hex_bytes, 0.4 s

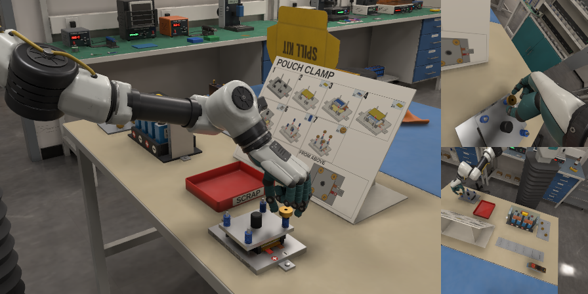R 120 435 717, 0 100 0, 91 0 -41, 17, tips 14 24 125, 17 69 126, 7 44 76, -10 40 68, -20 39 61. Base. Camera 514, 0 40 92, 100 1 0

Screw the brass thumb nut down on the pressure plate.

800800800800800800FAF790891803865771804800800800800800800800800800800800800
